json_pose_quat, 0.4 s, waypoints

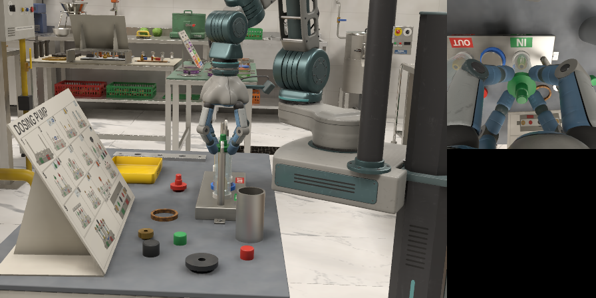R 259 218 153, 0 0 -100, 28 96 0, 36, tips 0 -27 157, 27 0 157, 0 28 157, -27 0 157. Base. Camera -407 1343 463, 49 -84 -24, -86 -51 3
{"arm": {"position": [0.259, 0.218, 0.153], "rotation": [0.000, 0.142, 0.990, 0.001], "gripper": 0.036, "thumb": [0.000, -0.027, 0.157], "index": [0.027, 0.000, 0.157], "middle": [0.000, 0.028, 0.157], "ring": [-0.027, 0.000, 0.157]}, "base": [0.000, 0.000, 0.000]}

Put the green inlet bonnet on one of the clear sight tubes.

{"arm": {"position": [0.259, 0.218, 0.149], "rotation": [0.000, 0.138, 0.990, -0.001], "gripper": 0.021, "thumb": [0.000, -0.023, 0.155], "index": [0.019, 0.000, 0.154], "middle": [0.000, 0.020, 0.154], "ring": [-0.019, 0.000, 0.154]}}
